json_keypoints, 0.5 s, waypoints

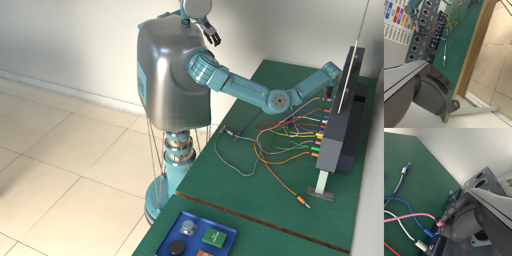R 662 -235 166, 7 -1 -100, 70 71 4, 8, tips 14 33 125, 20 55 125, 4 56 126. L 369 440 203, 31 14 -94, -40 92 0, 24, tips 15 -27 124, 21 -66 125, 4 -66 125. Base. Camera -343 -1375 1114, 23 75 -62, 95 -32 -4
{"right": {"points": [654.0, -234.4, 285.8, 652.7, -245.2, 165.5, 672.1, -225.7, 166.6], "thumb": [13.9, 32.9, 124.6], "index": [20.1, 55.1, 125.4], "middle": [3.6, 55.7, 125.5]}, "left": {"points": [331.6, 423.7, 315.8, 360.6, 460.3, 203.0, 378.0, 419.8, 203.0], "thumb": [15.0, -27.1, 124.4], "index": [21.1, -66.2, 125.4], "middle": [4.4, -66.1, 125.3]}, "base": [0.0, 0.0, 0.000]}

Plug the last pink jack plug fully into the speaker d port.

{"right": {"points": [682.5, -217.9, 282.8, 664.3, -246.1, 167.2, 678.1, -232.1, 163.3], "thumb": [15.8, 55.8, 115.6], "index": [19.7, 42.1, 120.0], "middle": [4.2, 48.4, 122.0]}, "left": {"points": [331.8, 423.7, 315.7, 360.6, 460.4, 203.0, 378.2, 419.7, 202.9], "thumb": [14.8, -26.8, 124.4], "middle": [4.4, -66.2, 125.3]}, "base": [0.1, -0.1, 0.000]}
